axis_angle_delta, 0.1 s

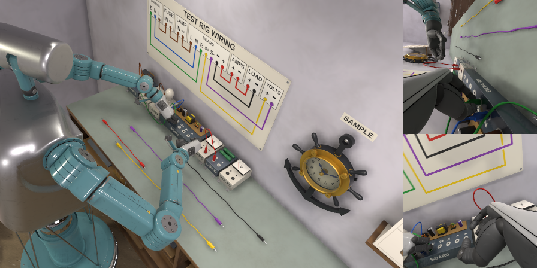R 557 -168 127, 36 79 -50, 91 -42 0, 13, tips 17 27 107, 17 67 108, 7 43 74. L 628 -5 66, 56 -12 -82, 16 99 -4, 0, tips 10 -38 123, 18 -57 126, 7 -45 63. Base. Camera -82 -793 1136, 52 44 -73, 74 -65 13

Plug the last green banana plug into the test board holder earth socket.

right position: 0.0 0.0 0.0; gripper: 1.3; thumb: 0.0 0.0 0.0; index: 0.0 0.0 0.0; middle: 0.0 0.0 0.0
left position: 0.1 0.1 0.2; rotation: 0.97 -0.03 0.25 0.5; thumb: 0.7 -2.0 -0.8; index: 0.3 2.7 -1.3; middle: 0.0 0.0 0.0
base: 0.0 0.0 0.0
